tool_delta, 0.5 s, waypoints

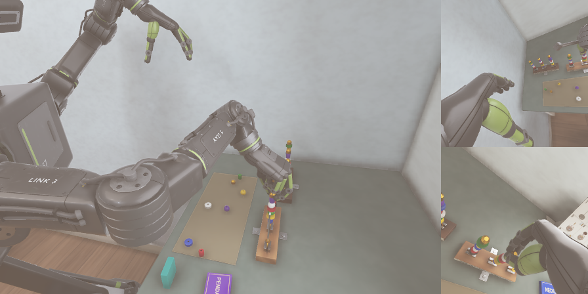R 117 404 511, -1 100 0, 94 1 -35, 1, tips 23 40 123, 23 53 124, 5 59 125, -11 43 56, -22 42 51. L -153 106 760, 0 100 0, -97 0 -24, 96, tips 15 12 123, 21 -106 124, 4 -106 125, -13 -107 122, -28 -104 102. Base. Camera 544, -2 47 88, 100 4 0

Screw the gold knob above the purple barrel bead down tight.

R499500499500500500499t498518493i498492497m500487494r500500500l500500500 L501501500 B500500500
